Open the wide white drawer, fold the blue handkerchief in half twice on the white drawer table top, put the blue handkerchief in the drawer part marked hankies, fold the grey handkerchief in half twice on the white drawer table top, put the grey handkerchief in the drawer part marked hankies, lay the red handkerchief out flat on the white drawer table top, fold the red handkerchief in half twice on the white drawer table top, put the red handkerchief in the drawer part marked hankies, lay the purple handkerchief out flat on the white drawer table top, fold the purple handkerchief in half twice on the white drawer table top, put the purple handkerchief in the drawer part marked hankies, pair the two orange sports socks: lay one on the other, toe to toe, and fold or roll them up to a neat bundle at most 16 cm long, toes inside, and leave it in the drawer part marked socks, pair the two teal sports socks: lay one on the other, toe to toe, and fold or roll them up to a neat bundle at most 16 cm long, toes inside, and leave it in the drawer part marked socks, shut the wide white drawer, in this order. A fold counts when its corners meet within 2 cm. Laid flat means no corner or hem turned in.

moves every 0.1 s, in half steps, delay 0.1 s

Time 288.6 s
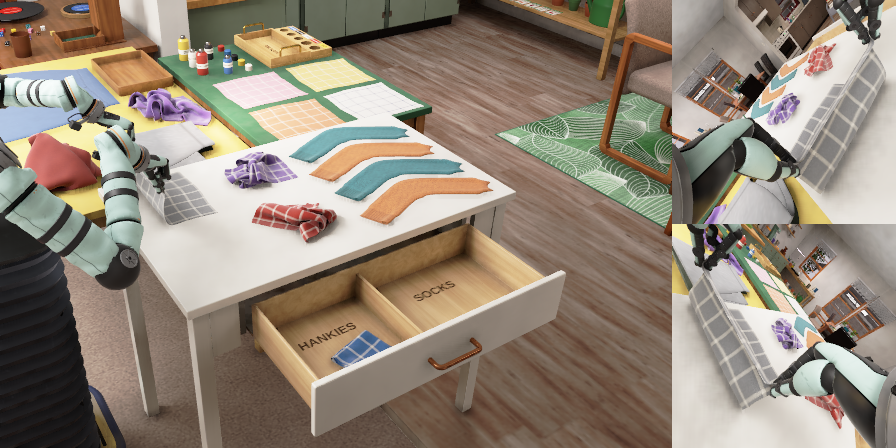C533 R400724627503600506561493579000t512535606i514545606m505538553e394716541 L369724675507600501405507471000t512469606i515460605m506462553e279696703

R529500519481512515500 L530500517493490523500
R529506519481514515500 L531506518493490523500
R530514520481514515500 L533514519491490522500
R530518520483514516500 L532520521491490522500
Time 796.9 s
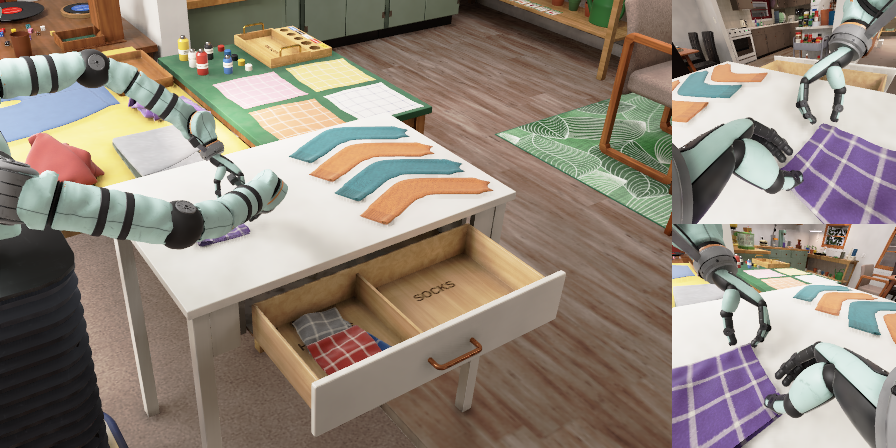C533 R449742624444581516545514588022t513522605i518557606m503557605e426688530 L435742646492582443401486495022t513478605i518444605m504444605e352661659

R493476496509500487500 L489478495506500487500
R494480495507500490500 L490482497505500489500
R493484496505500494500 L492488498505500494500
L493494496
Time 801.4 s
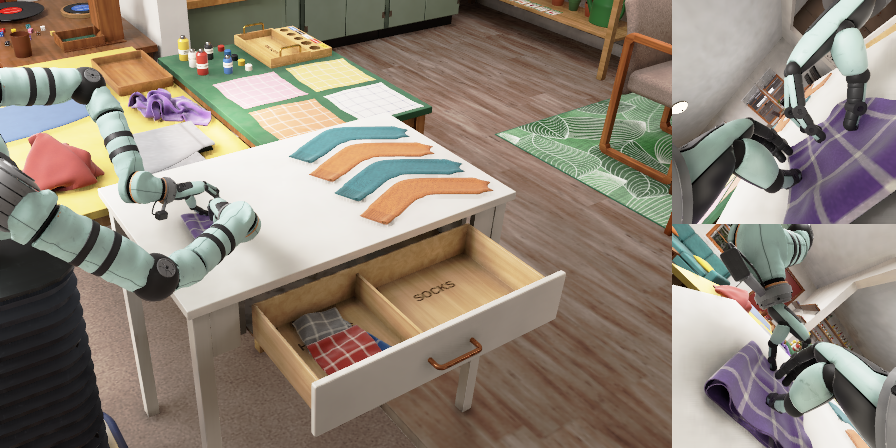C533 R430747623480587546464450579020t512524604i518557606m503557605e415711520 L425747640543586526426550455019t512475604i518444605m504444605e347675662

Lt500504500
Rt501496501 Lt500505501
R496502498
Rt501496501
Rt501495501 Lt501505501
R491502496498502499500 L495504497500504500500t501506501
R487502491498506499500t501494501 L492504494500510500500
R480504486500510500500 L491504491500516500500t501507501
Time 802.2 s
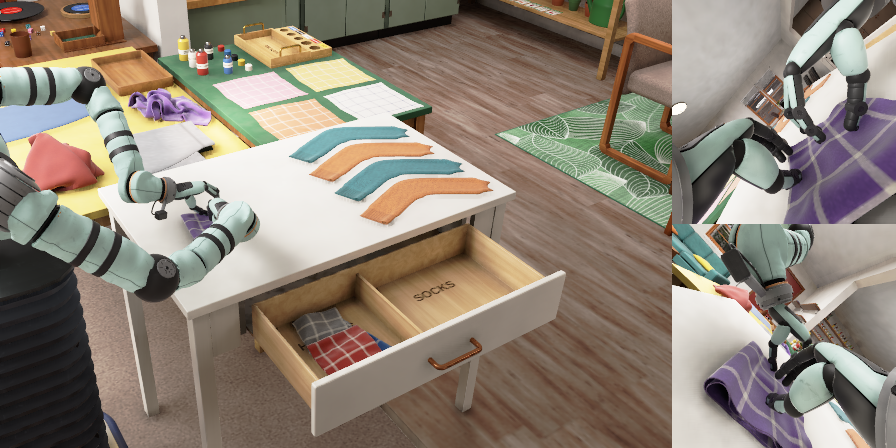C533 R429747623481587546465451580020t512524604i518557606m503557605e415711518 L425747640544586525424550458020t513476604i518444605m504444605e347675663

R473504482500510500500t501494501 L489504490500520500500
R473504482499512502500t501493501 L488504487500522500500e489500508
R472504484499512502500e496502489 L491504487499524502500t500508501
R472504484498512499500 L490504488499524502500
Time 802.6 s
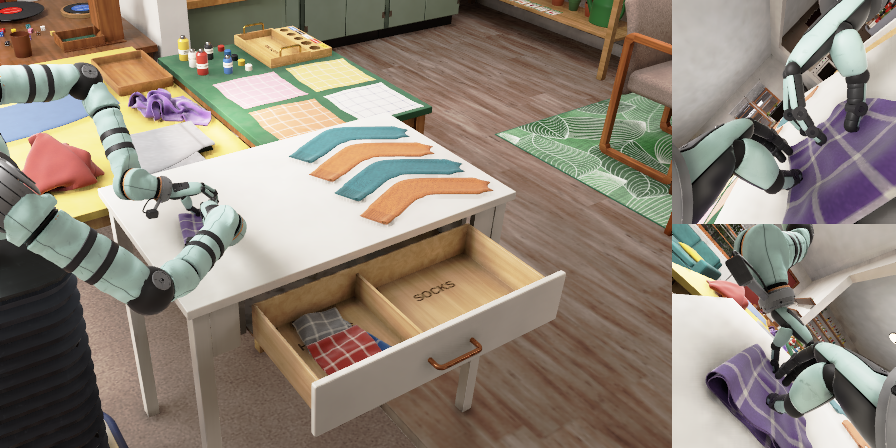C533 R425747620484587547472450582021t512523604i518557606m503557605e413713513 L423747638547586519419550469020t513477604i518444605m504444605e345674665

R470504483500512500500t502493501 L488506487500524500500t500508502
R470504483500512500500 L489504486498522499500
R470504483500514500500t502492502 L489504486500522500500
R470504485500514500500 L490506484499522502500
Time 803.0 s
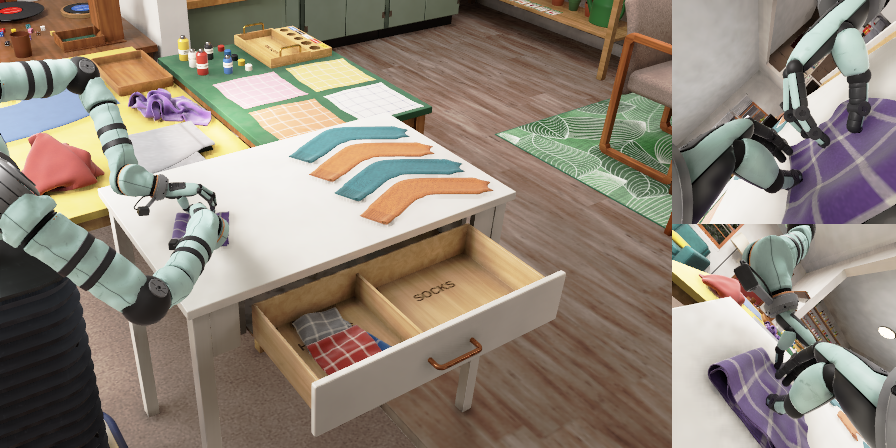C533 R420747617489587548479450584021t512523604i518557606m503557605e414713505 L422747635549586510415550483021t512477605i518444605m504444605e343671668

R469504487500512500500 L490506484499524502500t501509501e494508504
R466506488499512502500t503492501 L490506484500524500500
R464506487499512502500 L490506484498522499500t502509501
R466506488500510500500t503491501e487514500 L491506482498522499500
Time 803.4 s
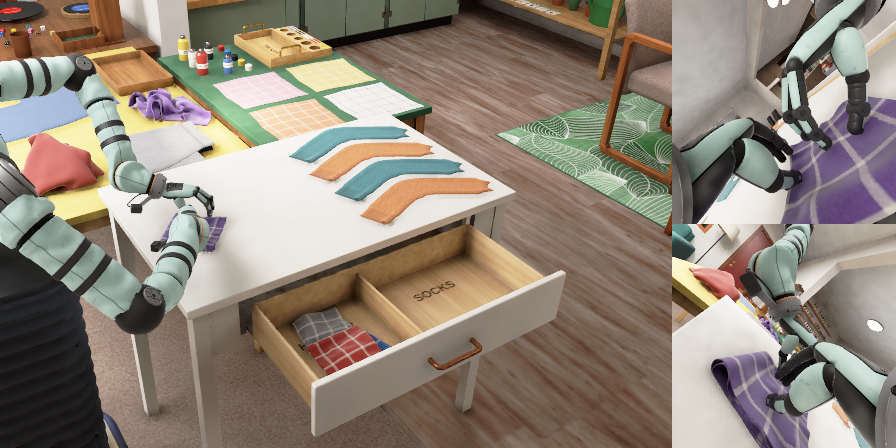C533 R414747614494587549488450586020t512524604i518557606m503557605e411715499 L421747631551586501414551499021t512477605i518444605m504444605e340670670

R467506490500512500500e483518503 L489506481499524502500t502509501
R467506490499512502500t503490501 L489506481499524502500
R467506490499512502500 L490506479500524500500t503510501e495514502
R469506491500512500500 L488506479500522500500e489524504
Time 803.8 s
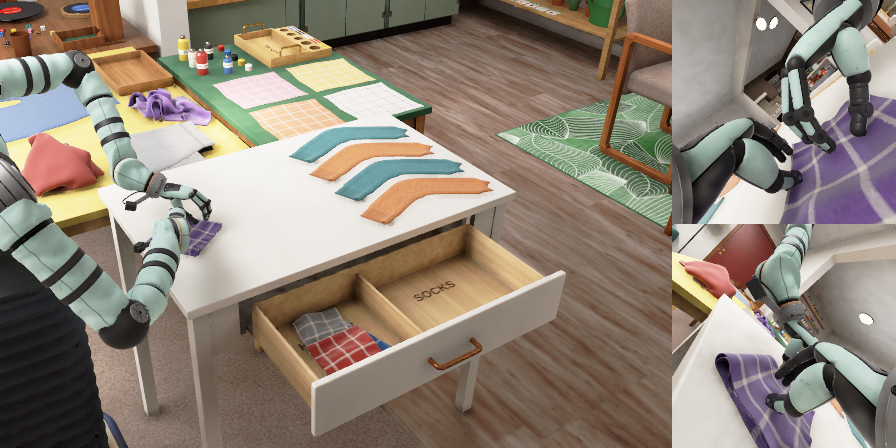C533 R409747612497587550495450587021t513523604i518557606m503557605e405719496 L419747628550587493414550513021t512477605i518444605m504444605e339669671

R469506491500514500500t503490502 L488506479497522501500e493522501
R469506491500514500500 L489506477497524501500
R470506492500512500500 L489506477500524500500
R472508493500512500500 L488504474498524499500
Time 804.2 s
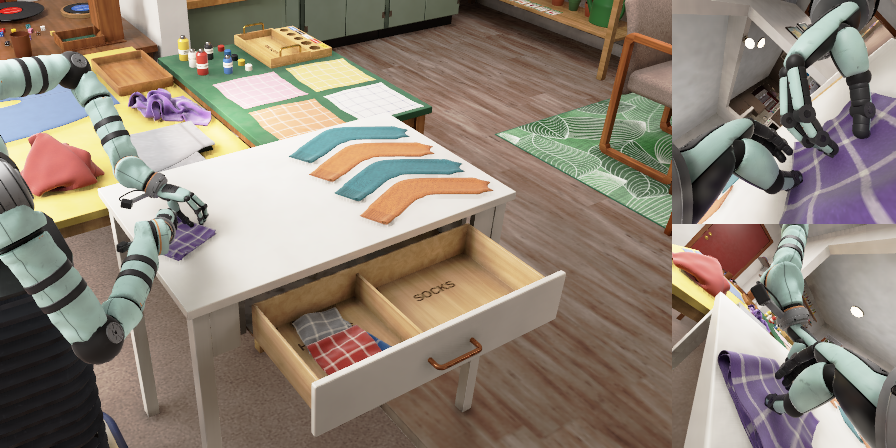C533 R404747610503587550504450587022t513522605i518557606m503557605e393727495 L418747624548587485418550527022t512478604i518444605m504444605e337670672

R472508493500512500500t502490501 L487504473498524499500t503509501e482540504
R472508493500512500500 L486504471498524499500e475550505
R472508493500514500500 L485502468498524499500t504509501e474558503
R472508493500514500500 L483500462498524499500e464572500
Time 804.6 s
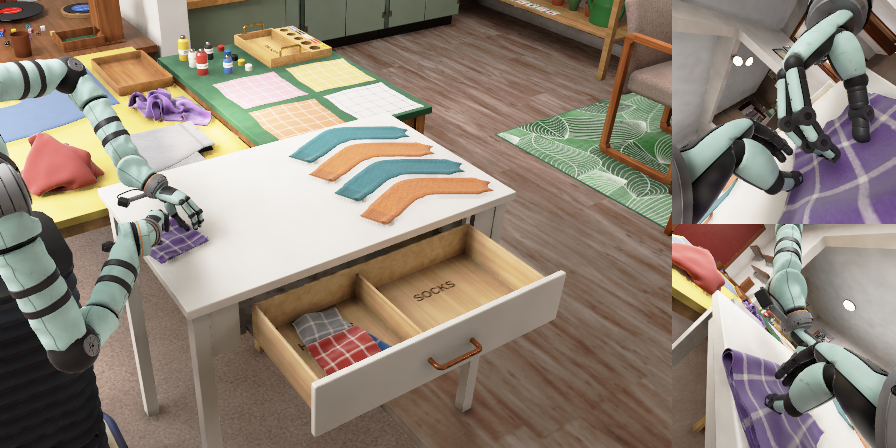C533 R399747609507587549512450586022t513522605i518557606m503557605e381733495 L416747618545586476424551541022t512479604i518444605m504444605e333674674

R474508494500512500500 L480498454497526501500e445608493
R480508495500510500500 L488500461500520500500t503508501e419668466
R487508496500508500500 L490504488t502506501e412676443
L486504502e446610451
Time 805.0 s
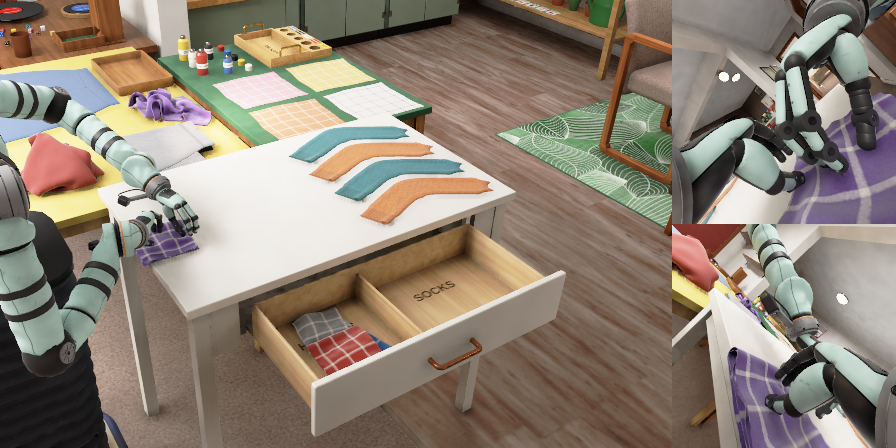C533 R395747608511587548519450585022t513522604i518557606m503557605e369737496 L414747613540586469431550552023t514479604i518444605m504444605e321694673

L489504499500500500500t500506501e487542473
hold
Rt502489501 Lt499507501
Lt498507501
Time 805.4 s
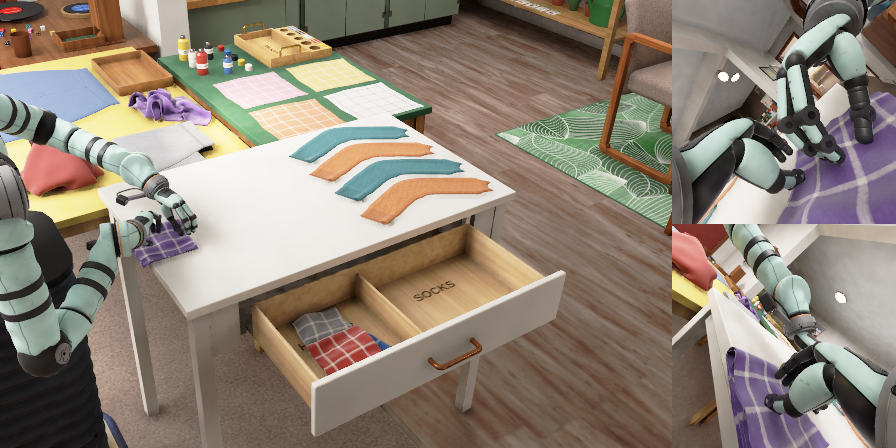C533 R394747608512587548520450585022t513522604i518557606m503557605e367737496 L413747614540586469431551552022t515478604i518444605m504444605e313707668

R496508500
R496504500 L495500493t497507501
R496488500 L495484493
R498470499t501490501 L496466494t497507501
R498458499t500496500 L496454494t498501500
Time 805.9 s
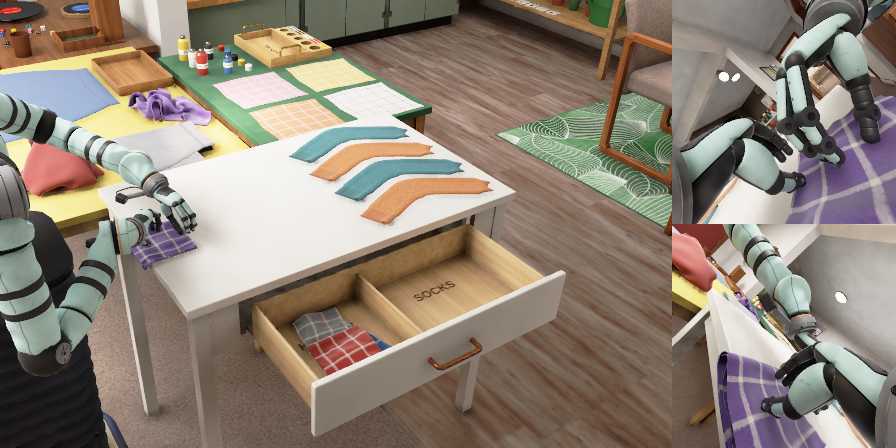C533 R394745608512587548520451585029t514515605i518557606m503557605e367737496 L413745614540586469431551552027t513483605i518444605m504444605e313706669

R496458498t499506500 L493454492t500495499
R495474497t498509499 L494472490t501494499
hold
Rt499505499
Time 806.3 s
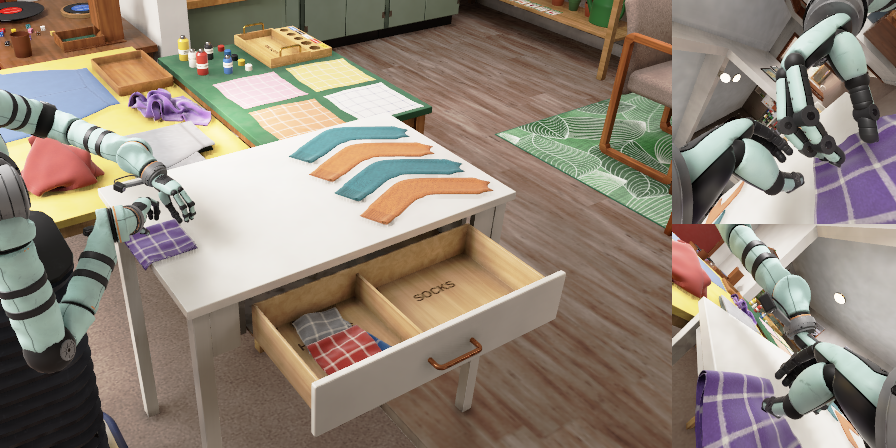C533 R394737608512587548520450584025t513519605i518557606m503557605e368737498 L413738614540586469431551552023t512480605i518444605m504444605e313703671

L496498494
hold
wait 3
R496504498
hold
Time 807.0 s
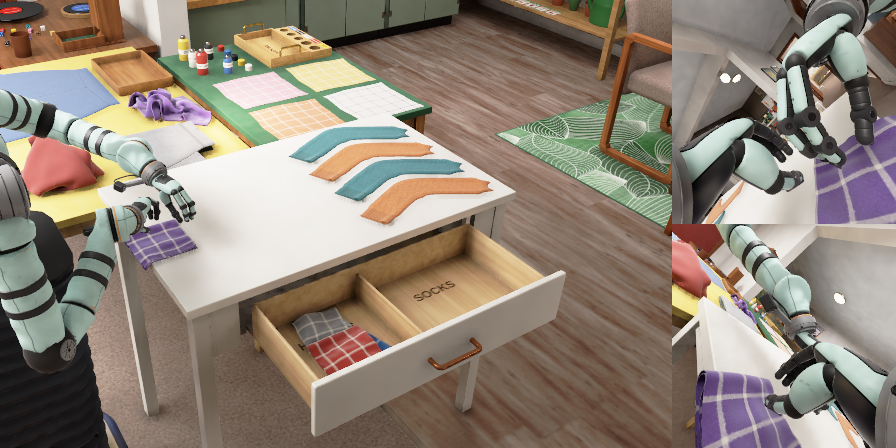C533 R394738608512587548520450584022t513522604i518557606m503557605e368737498 L413737614540586469431551552022t513479604i518444605m504444605e313703671

L496498491
hold
R496500489504500500500t500494500i500506500m500506500 L487496498500496500500
R497496474510498498500t500489500i500512500m500512500 L474492512501492498500
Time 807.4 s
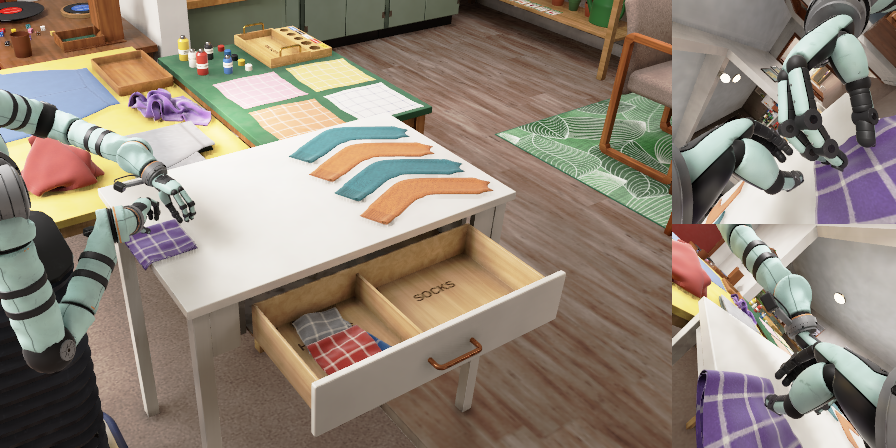C533 R394738608512587548520450584022t513522604i518557606m503557605e368737498 L413737614540586469431551552022t513479604i518444605m504444605e313703671

R496494458518498496500t500486500i500514500m500514500 L458486526499488497500
R498496445525498495500 L446482536499484497500e440514504
R495500442528498494500 L442480540499482497500e430528492
R495502446530498493500 L444482541498480495500e432532484
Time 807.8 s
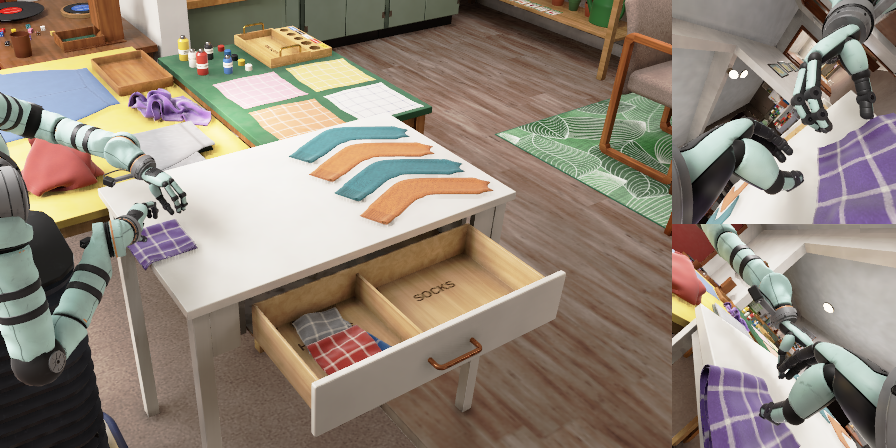C533 R394736599514578561517438576050t512508604i518571606m503571605e366733481 L404734622545585473427552545022t513478604i518444605m504444605e296707671

R494508450527498495500 L448484541498480495500e436528480
R493514452517500497500 L452484539499482497500e445524475
R493522461510500498500 L455486536499486497500e454522475
R491530469508500497500 L460488531497486496500e463520475
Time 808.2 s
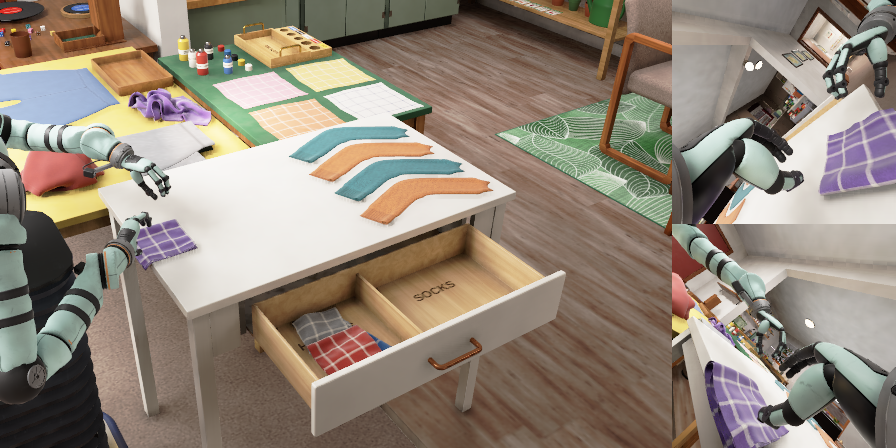C533 R393737589516567573514426565052t512507604i518571606m503572605e365726468 L393730632550584479423555534022t513478604i518444605m504444605e280713666

R495532479505500498500 L465490525499488497500e473518478
R496534491 L472492520499490497500e485516481
R498538499 L479494516499492497500e495514484
R501540503 L482494513e499512488
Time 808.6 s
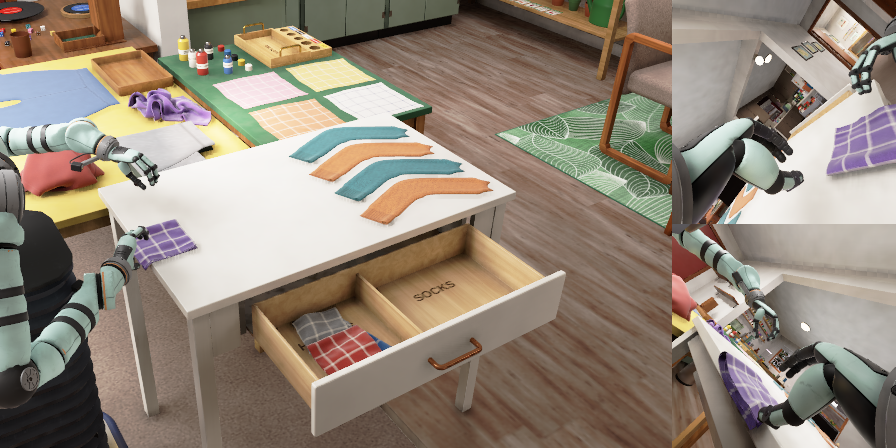C533 R392743585516564575514423563052t512507604i518571606m503572605e365725465 L387727637553583482422556527022t513478604i518444605m504444605e273715661

R498538504 L486496506501496498500e507512490
R498532504 L490500502500496500500e512514490
R498520504 L496500500500496500500
hold
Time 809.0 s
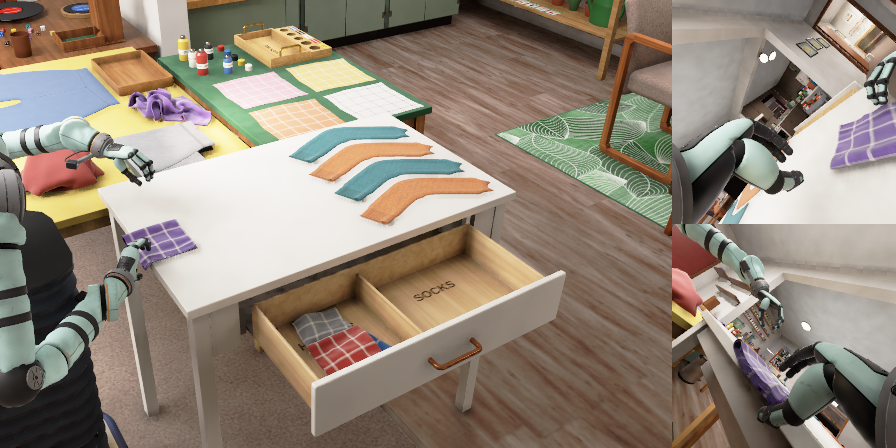C533 R393751586516564575514423563052t512507604i518571606m503572605e366726467 L385727640555582484421557524022t513478604i518444605m504444605e269718658

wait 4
L497500496
hold
hold
R501502507
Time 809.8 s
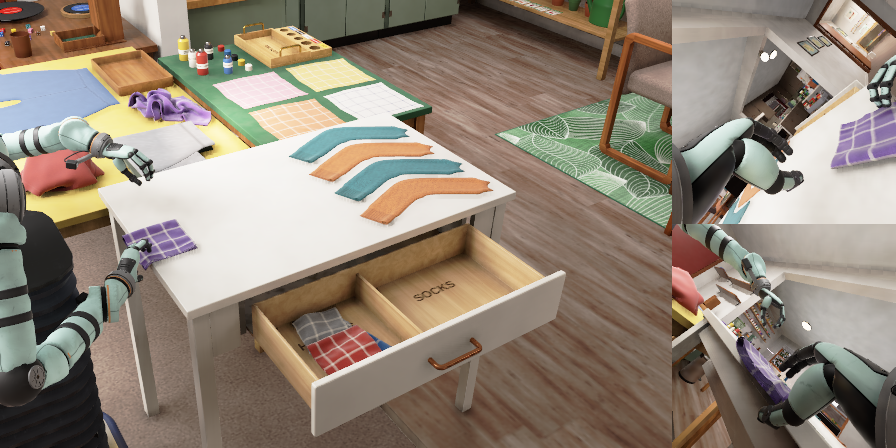C533 R393752587516564575514424563052t512507604i518571606m503572605e366726468 L385726640555582485421557523022t513478604i518444605m504444605e269719657

R502502514
R503504517 L496502498
R503502517
R503502517
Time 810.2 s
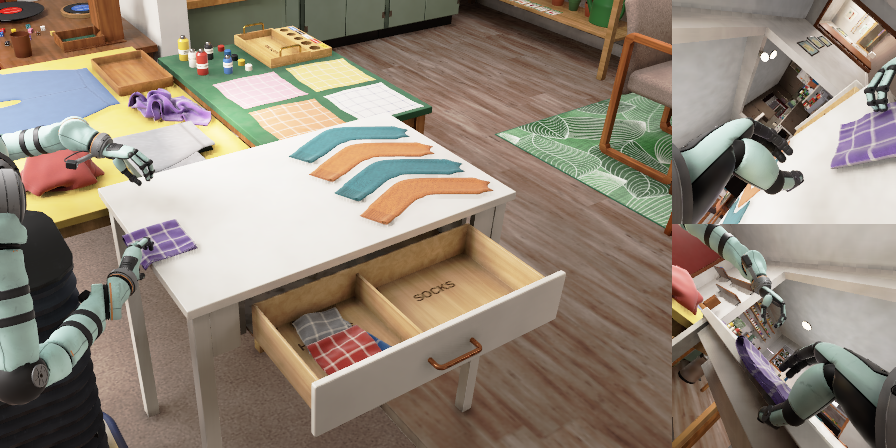C533 R393752590516565575514424563052t512507604i518571606m503572605e367728471 L384726640555582485421557523022t513478604i518444605m504444605e269719657

R501504516
R500502509
hold
hold
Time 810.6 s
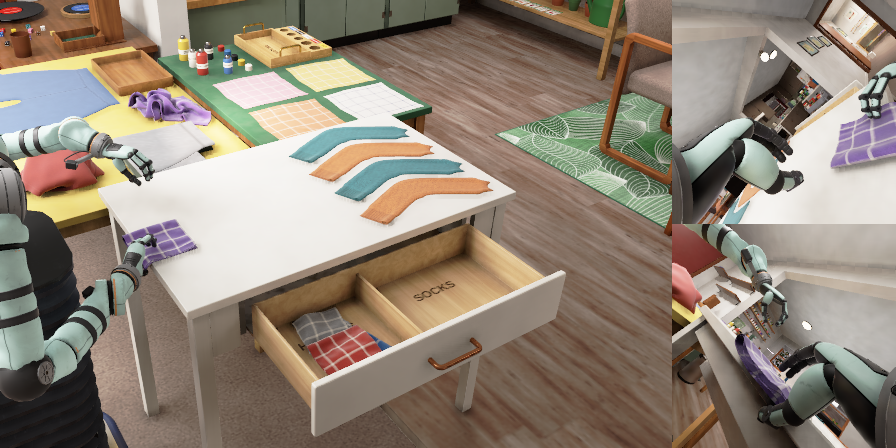C533 R394752593516565575514424563052t512507604i518571606m503572605e368729474 L384727640555582485421557523022t513478604i518444605m504444605e269719657

hold
R497500496t500506500i500496500m500495500
R496500494
R497498492503500499500t500506500i500496500m500495500
R497498492t500505500i500495500m500495500
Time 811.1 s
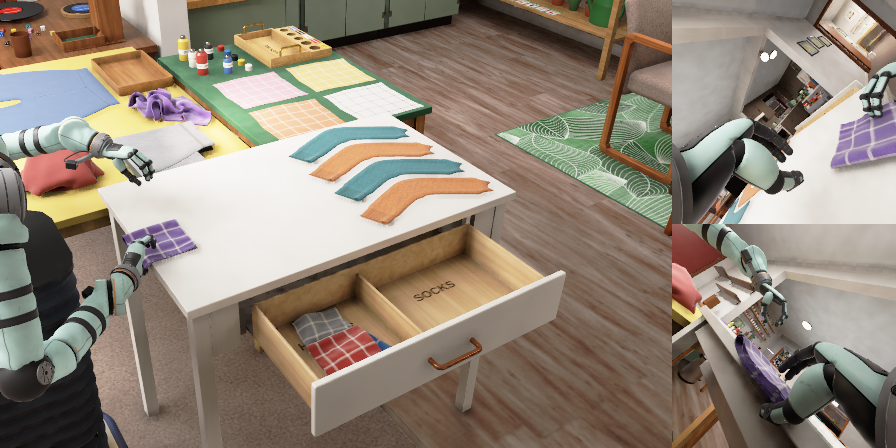C533 R394752593516564575514423563044t513512604i518568606m503568605e368729473 L384727640555582485421557523022t513478604i518444605m504444605e269719657

R496500494t500504500i500495500m500495500
R496498494t500504500i500495500m500495500
R497498492t500504500i500494500m500495500
R497500492t500504500i500494500m500495500
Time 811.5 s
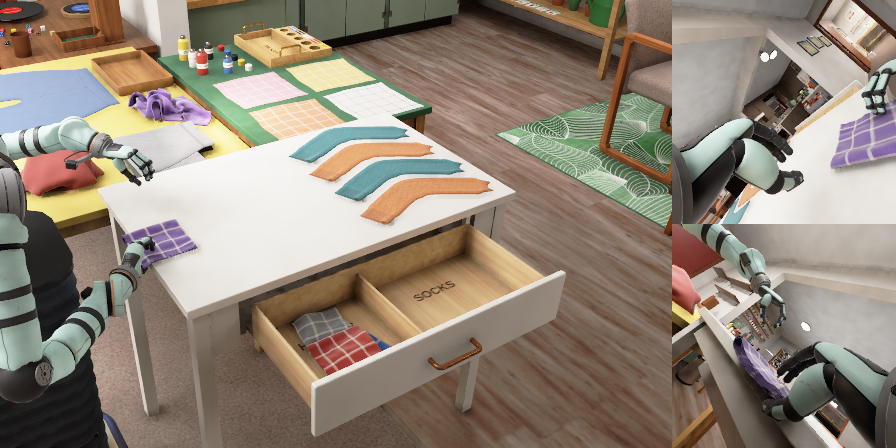C533 R394751591516564575513423562032t513517604i518562606m503561605e367728472 L384727640555582485421557523022t513478604i518444605m504444605e269719657

R496500494t500504500i500494500m500495500
R496498494t500504500i500494500m500495500
R497498492t500504500i500494500m500495500
R497500492t500504500i500494500m500495500
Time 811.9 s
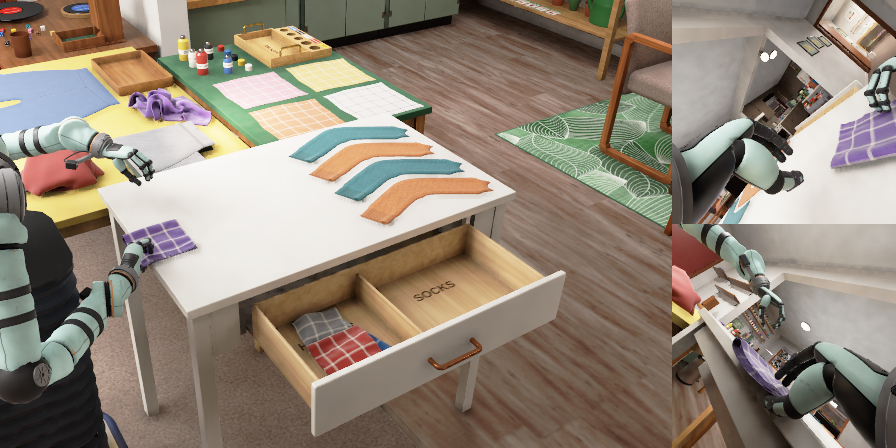C533 R394751590516564575513423562022t513521604i518555606m503556605e367728471 L384727640555582485421557523022t513478604i518444605m504444605e269719657

R496500494t500504500i500493500m500495500
R496498494t500504500i500493499m500495500
R496498494t500504500i500493499m500495500
R496498494t500505500i500494500m500495500
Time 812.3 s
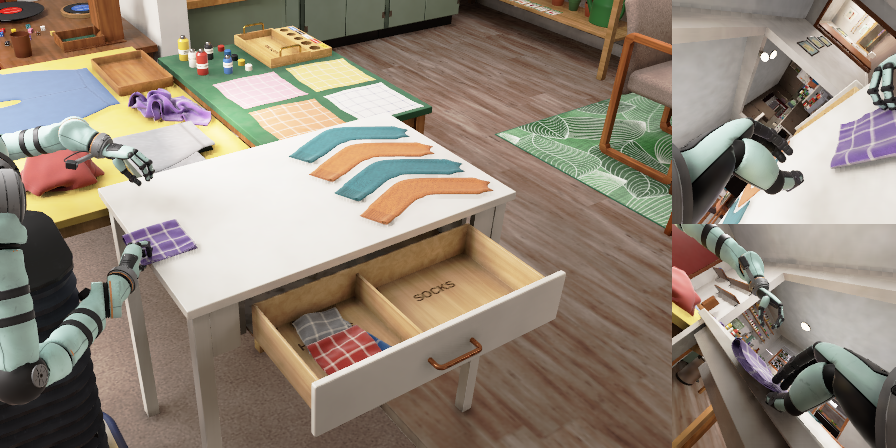C533 R393750589516564575513423562011t513525605i518547605m503550605e367727470 L384727640555582485421557523022t513478604i518444605m504444605e269719657

Rt500505500m500495500
Rt500505500i500494499m500495500
Rt500506500i500494498m500495500
Rt500507499m500494499
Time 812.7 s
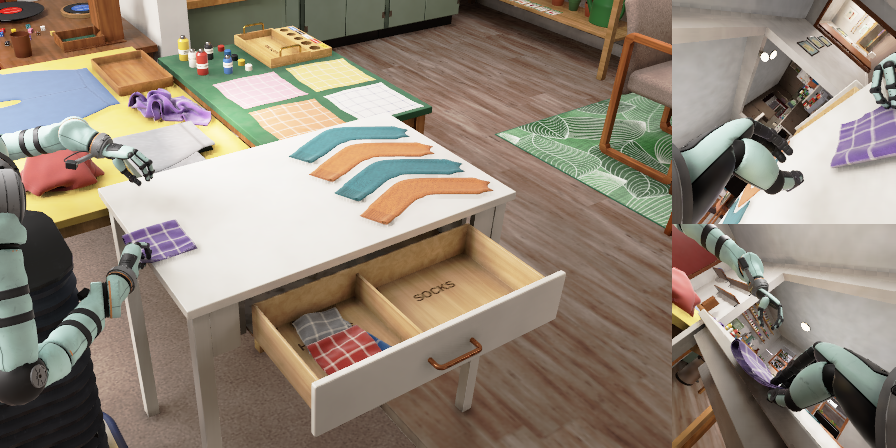C533 R393750589516564575513423562003t513528605i518543606m503545606e367727469 L384727640555582485421557523022t513478604i518444605m504444605e269719657

Rt500505499m500493499
Rt500510497i498494498m501496498
R499504497t501516495i498490496m501495497
Rt502522492i497486494m501493496
hold
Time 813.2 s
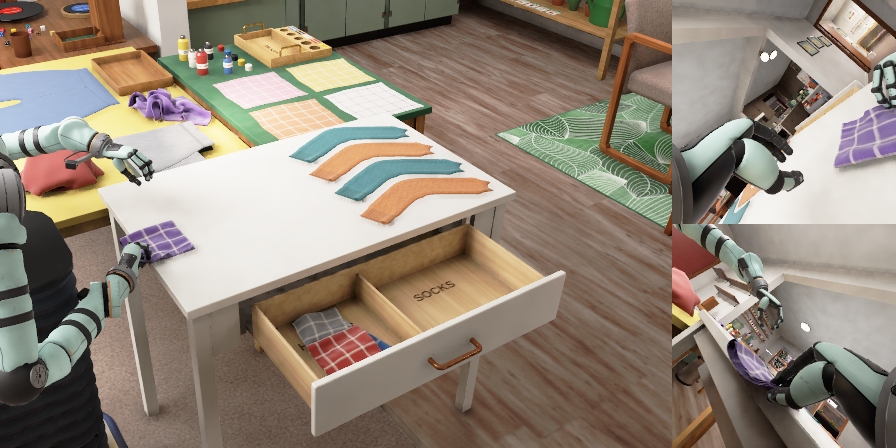C533 R393750589516564576513423562001t513529606i519542605m503543606e367727469 L384727640555582485421557523022t513478604i518444605m504444605e269719657

hold
Rt501522492m501492496
hold
R498500499498500499500
R500494500496500500500
R499484502493500501500
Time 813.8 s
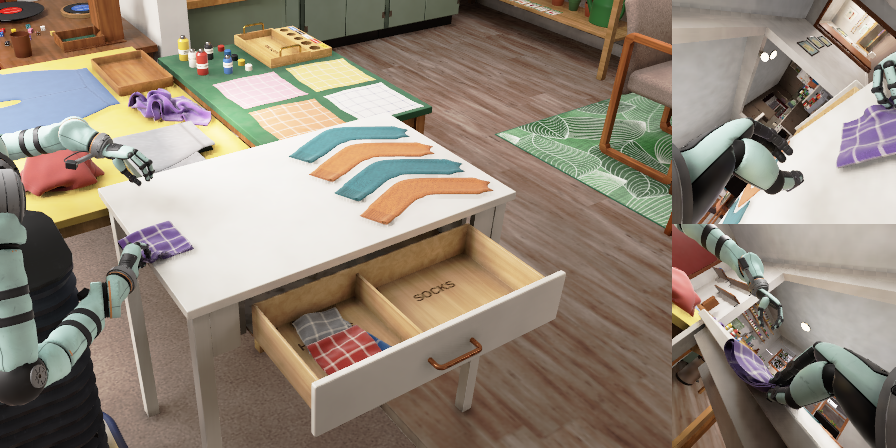C533 R393749589516564575513423563000t514529606i520540605m504544607e367727469 L384727640555582485421557523022t513478604i518444605m504444605e269719657

R501476503492500503500
R503472504492500503500
R502470505490500502500
R503468508487500503500
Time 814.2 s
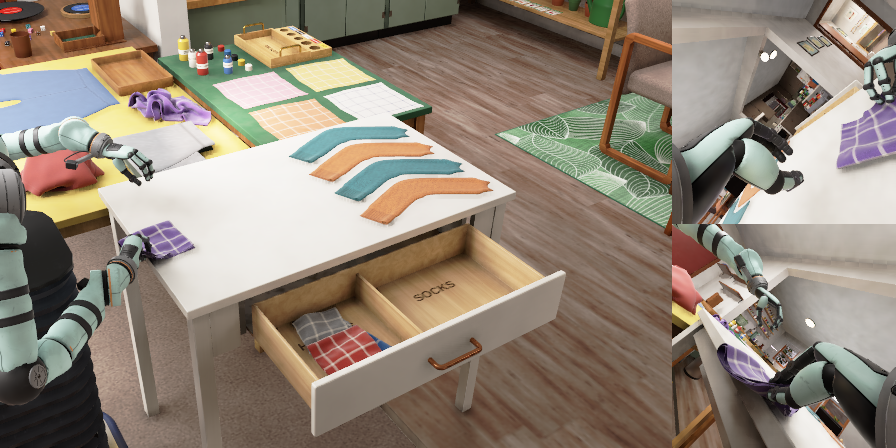C533 R394744590515569570514428568000t514529606i520540605m504543606e366728471 L384727640555582485421557523022t513478604i518444605m504444605e269719657

R503466508485500504500
R504464509483500503500
R505462512482502504500
R507460513482502504500
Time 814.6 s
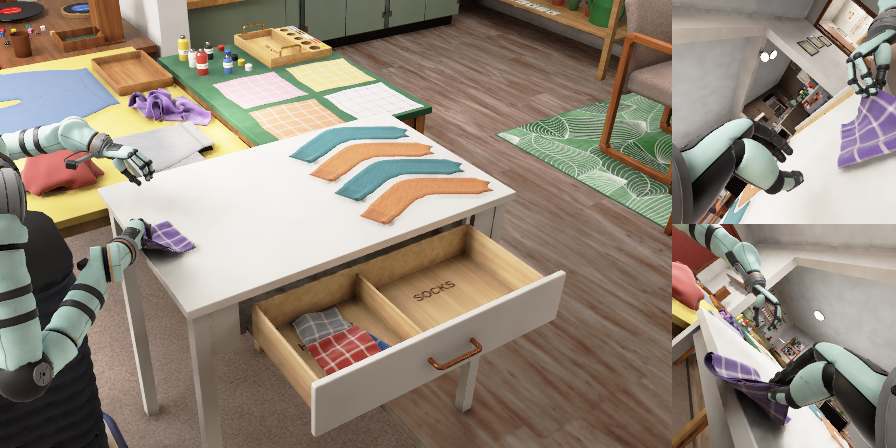C533 R395737591514577563516436575000t513529606i520540605m504543606e368730474 L384727640555582485421557523022t513478604i518444605m504444605e269719657

R507460513480500504500
R507460513480500504500
R510458512480502504500
R511458510480502504500
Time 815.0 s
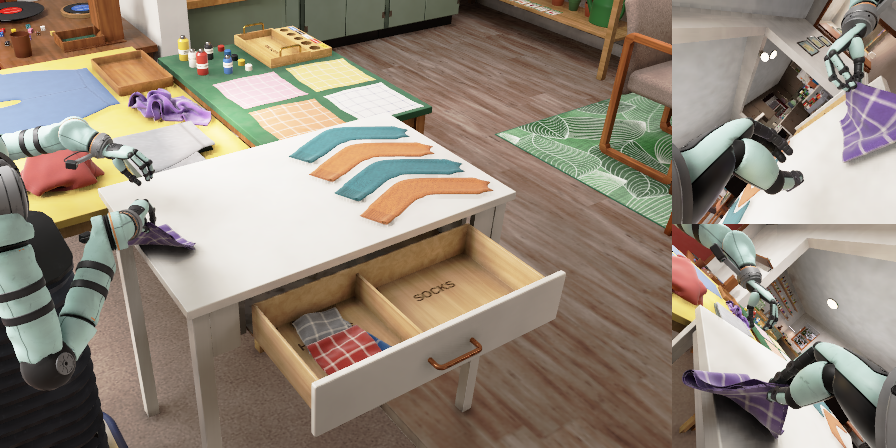C533 R397729594511585551519448583000t513529606i520540605m504543606e375732484 L384727640555582485421557523022t513478604i518444605m504444605e269719657

R512458508480502504500
R513458506479504505500
R513456506479504505500
R513454506478504504500
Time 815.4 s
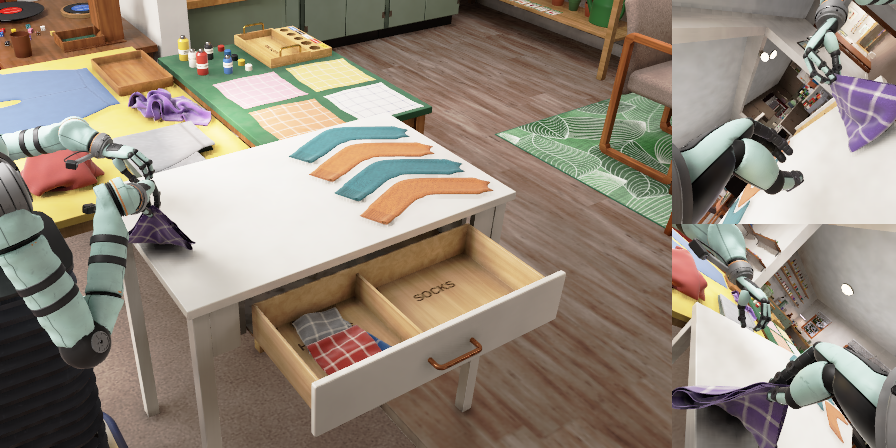C533 R401718596508593536523463590000t513529606i520540605m504543606e392729501 L384727640555582485421557523022t513478604i518444605m504444605e269719657

R515454505478504504500
R515456505478506504500e570450571
R517458506478506504500e564446563
R520460505479508505500e559442552
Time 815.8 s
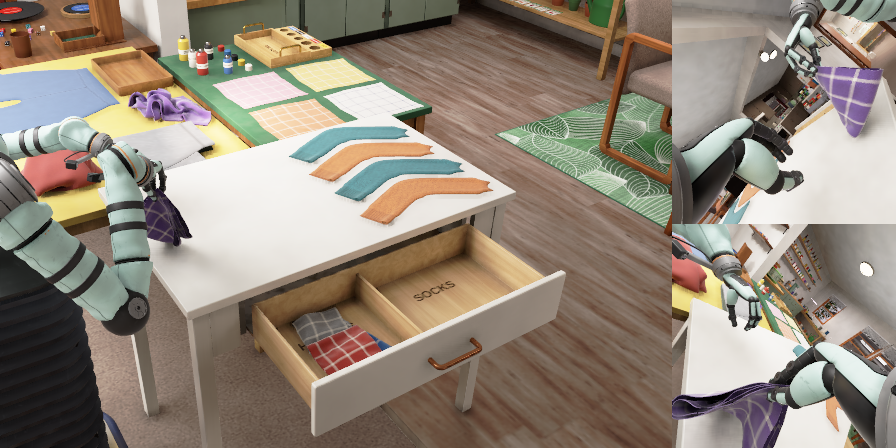C533 R404710597506597522527477594000t513529606i520540605m504543606e404722511 L384727640555582485421557523022t513478604i518444605m504444605e269719657

R521464502484512505500
R525468495488514505500
R531470487489516504500
R538472481489516504500
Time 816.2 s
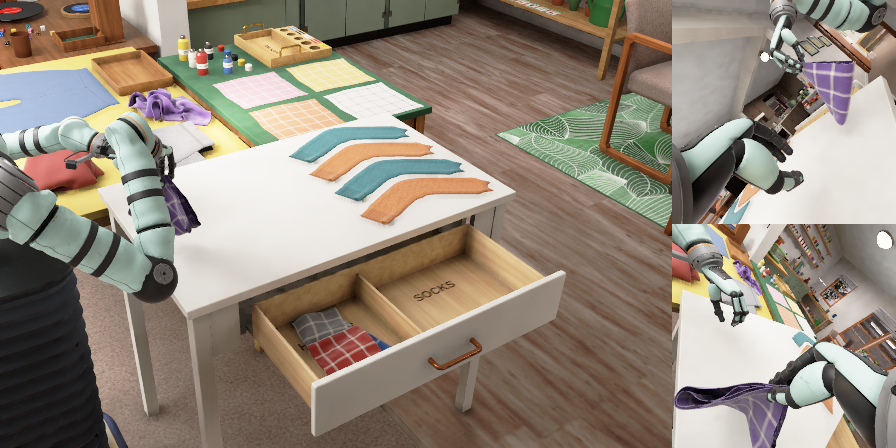C533 R409702598503599510535490593000t513529606i520540605m504543606e416709519 L384727640555582485421557523022t513478604i518444605m504444605e269719657

R541474476489516504500
R537478476491514504500
R528484480494512504500e509486500
R515492487e499500506
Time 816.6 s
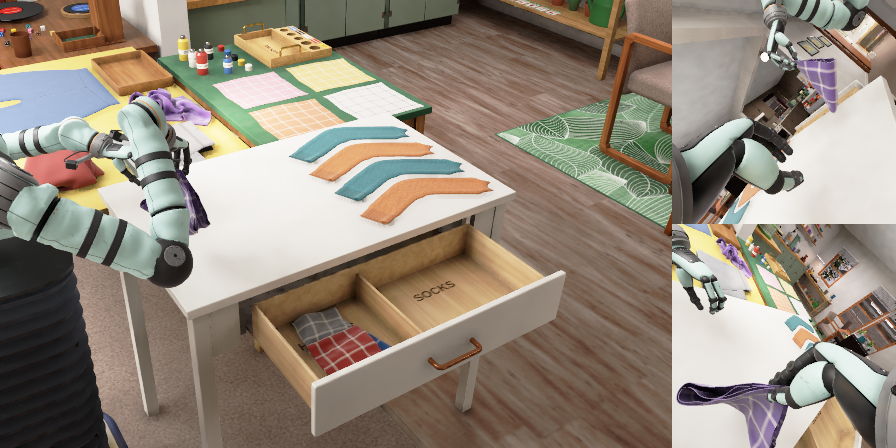C533 R418697593501600501546498589000t513529606i520540605m504543606e424698515 L384727640555582485421557523022t513478604i518444605m504444605e269719657

R503496495e496508509
Re494510513
hold
hold
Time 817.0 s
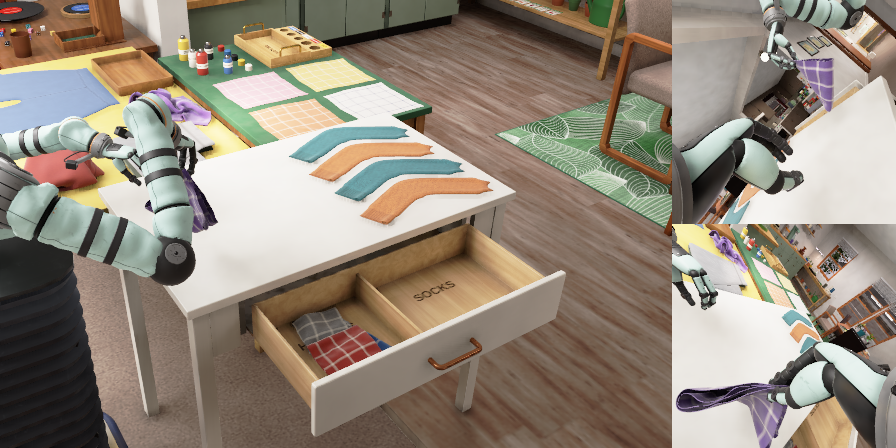C533 R421696592500600500548500588000t513529606i520540605m504543606e425697514 L384727640555582485421557523022t513478604i518444605m504444605e269719657

hold
hold
hold
hold
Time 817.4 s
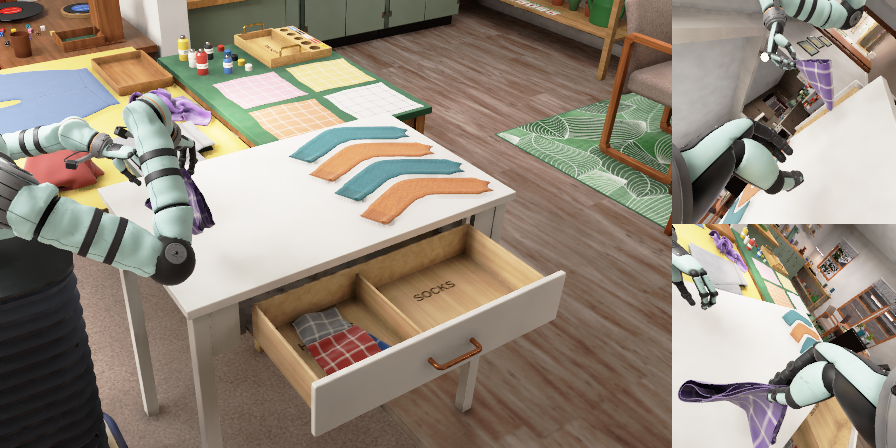C533 R421696592500600500548500588000t513529606i520540605m504543606e425697514 L384727640555582485421557523022t513478604i518444605m504444605e269719657

hold
hold
hold
R497496496
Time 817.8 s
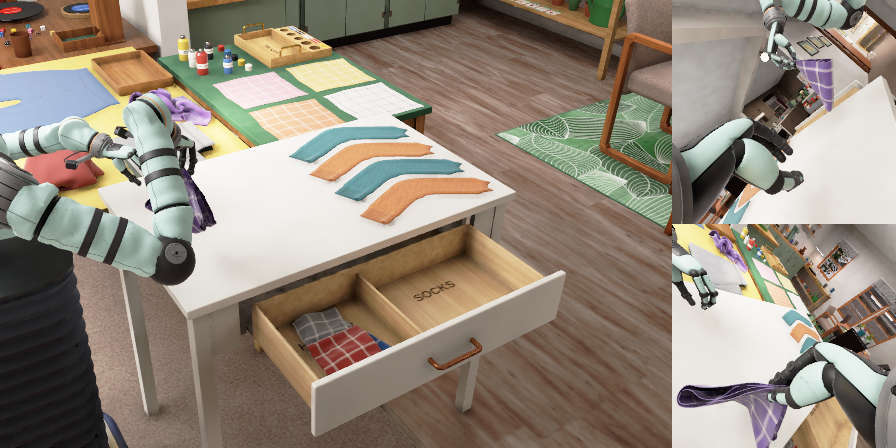C533 R421696592500600500548500588000t513529606i520540605m504543606e425697514 L384727640555582485421557523022t513478604i518444605m504444605e269719657

hold
R496498498
hold
hold
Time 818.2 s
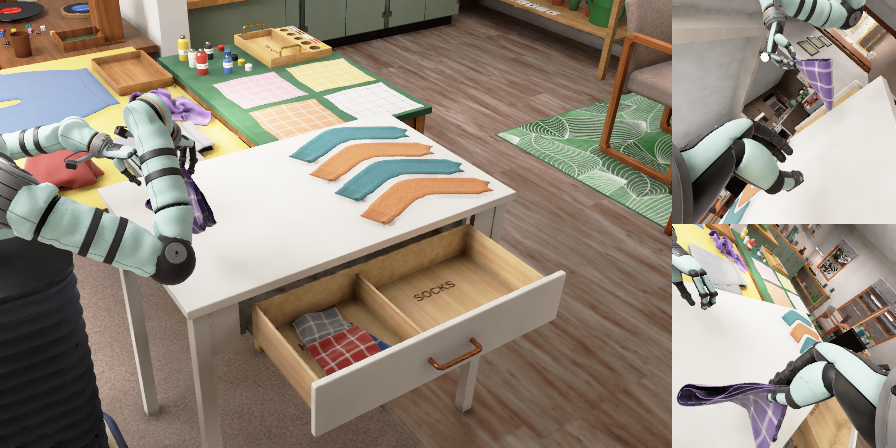C533 R421695592500600500548500588000t513529606i520540605m504543606e425697514 L384727640555582485421557523022t513478604i518444605m504444605e269719657

hold
hold
hold
hold
hold
